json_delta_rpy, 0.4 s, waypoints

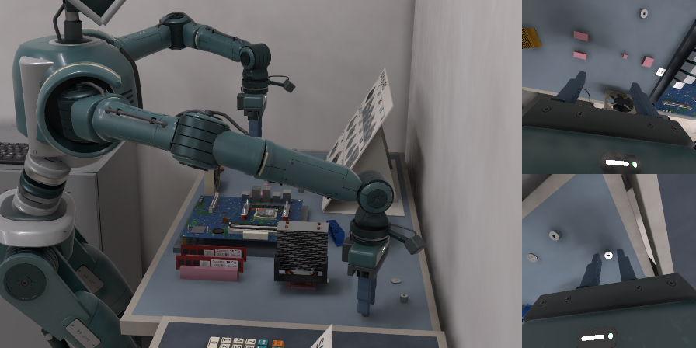R 522 -518 28, 0 1 -100, -53 -85 0, 29. L 453 188 125, 1 1 -100, -29 -96 -1, 80. Base. Camera 101 -1721 708, 18 93 -33, 98 -19 0

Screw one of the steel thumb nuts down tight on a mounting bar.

{"right": {"position": {"x": -0.4, "y": 0.1, "z": -11.4}, "rotation": {"roll": 0.0, "pitch": -0.1, "yaw": 0.0}}, "left": {"position": {"x": 0.0, "y": -0.1, "z": 0.0}}, "base": {"forward": -0.1, "left": -0.1, "turn_left": 0.0}}
